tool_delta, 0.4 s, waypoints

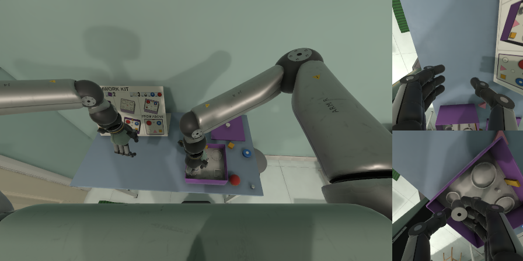R -1 609 209, 1 100 0, 64 -1 77, 25, tips 0 -20 144, 23 15 145, 0 23 147, -23 16 145. L -298 568 291, 1 100 0, 21 0 98, 49, tips 0 34 145, 23 -33 146, 0 -33 147, -23 -33 147. Base. Head 0 56. Camera 1505, 0 83 56, 100 0 0

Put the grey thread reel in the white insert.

R506495516500500496485t500505498i500500500m500490497r500500500 L499500500500500500501t500500500i500500500m500500500r500501500 B500500500
